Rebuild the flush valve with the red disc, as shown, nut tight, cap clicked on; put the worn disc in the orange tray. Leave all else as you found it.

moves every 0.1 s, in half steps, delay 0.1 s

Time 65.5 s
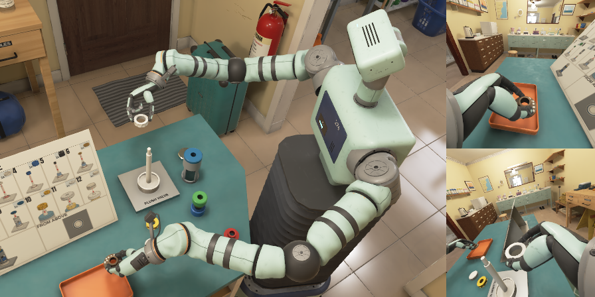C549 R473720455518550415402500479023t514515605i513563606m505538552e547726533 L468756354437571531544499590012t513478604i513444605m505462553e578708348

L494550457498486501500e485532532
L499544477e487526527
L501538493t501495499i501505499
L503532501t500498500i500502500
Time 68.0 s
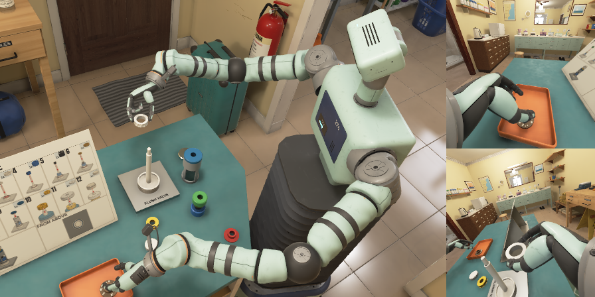C549 R473720455519550415402500479023t512514604i513563606m505538552e547726533 L472750350438571533547501588023t513486604i513435605m505464562e585703341

L574428529500540500500e567444447
L580442533502540499500e568444456
L588456536502540499500
L591470539502540499500
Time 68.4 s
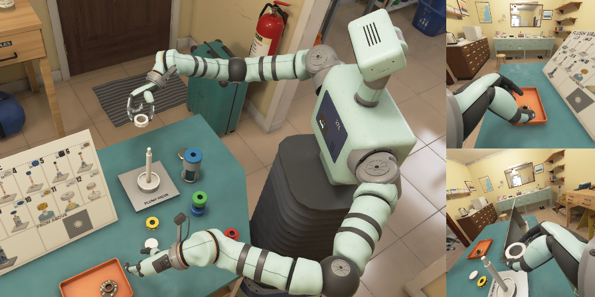C549 R473720455519550415402500479023t513515604i513563606m505538552e547726533 L489736357449571549570501571023t513486604i513435605m505464562e600691330

L594484540502540499500
L596498541501540497500
L596510541501542497500
L592522543502542499500
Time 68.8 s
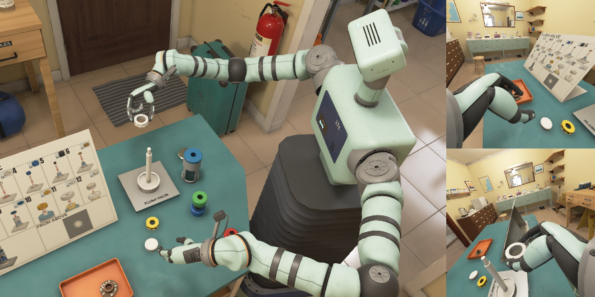C549 R473720455519550415402500479023t513515604i513563606m505538552e547726533 L509734365466571562588500548023t513486604i513435605m505464562e614684326

L589532544502540499500
L584542544500540500500
L580550544500540500500
L575556543502540499500
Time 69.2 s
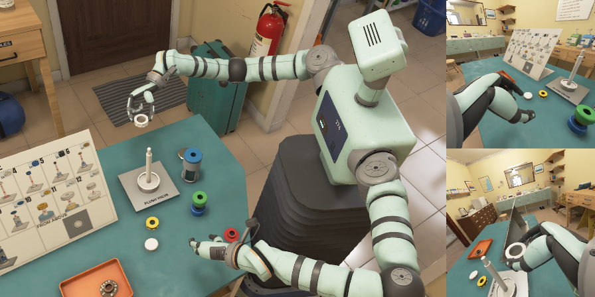C549 R473720455519550415402500479023t513515604i513563606m505538552e547726533 L529742374485571569598501520023t513486604i513435605m505464562e623685324

L573562542502538499500
L566568541500534500500
L558568537500530500500
Rt500509499 L540554531502518499500
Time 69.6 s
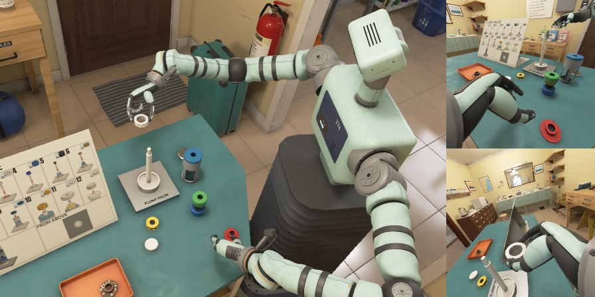C549 R473720455519550415402500479023t513515604i513563606m505538552e547726533 L544756383504571570600501493023t513486604i513435605m505464562e627698323

L524534523
L511516513499502498500
hold
hold
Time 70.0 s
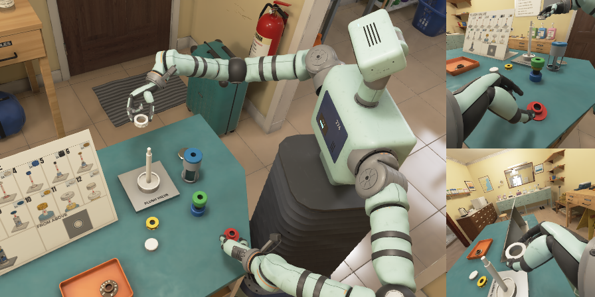C549 R473720455519550415402500479023t513515604i513563606m505538552e547726533 L549763387509570570599500488023t513486604i513435605m505464562e627701323

hold
L503496501
hold
L503504507
L502514516
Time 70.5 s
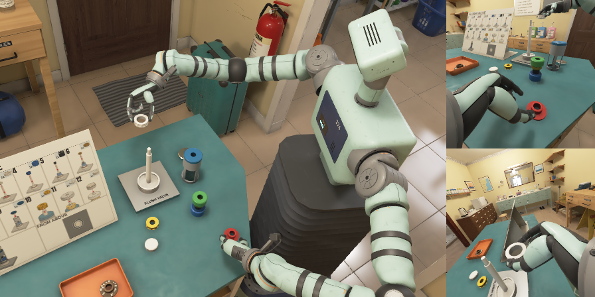C549 R473720455518550415402500479023t513515604i513563606m505538552e547726533 L549764387509571570599500488023t513486604i513435605m505464562e627701323

L504522526
L505528535t500497500i500502500
L506526530t500491500i500508500e474514506
L504516520t500494500e480506504
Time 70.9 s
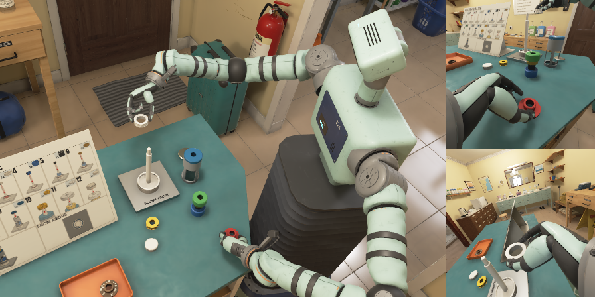C549 R473720455519550415402500479023t513515604i513563606m505538552e547726533 L549770393509570571599500488020t513483604i513438605m505464562e623705324

L504506509t500495499i500504499e488502503
Lt500499500i500501500
Lt500497500i500504500
Li500503500
